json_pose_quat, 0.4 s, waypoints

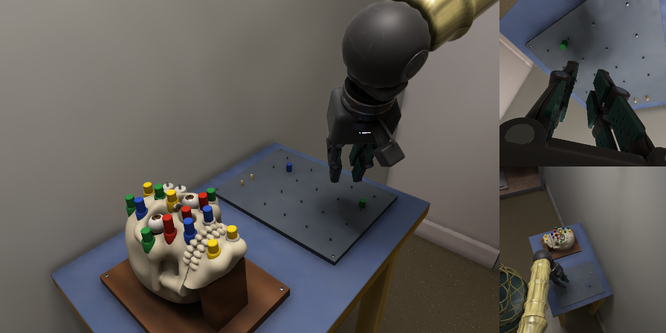R 561 -145 102, 35 -25 -90, 58 81 0, 23. Camera 240 244 414, 71 -46 -54, -57 -82 -5
{"arm": {"position": [0.561, -0.145, 0.102], "rotation": [0.208, 0.299, 0.929, -0.066], "gripper": 0.023}}

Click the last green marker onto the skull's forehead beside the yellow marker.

{"arm": {"position": [0.558, -0.194, 0.049], "rotation": [0.208, 0.300, 0.929, -0.068]}}
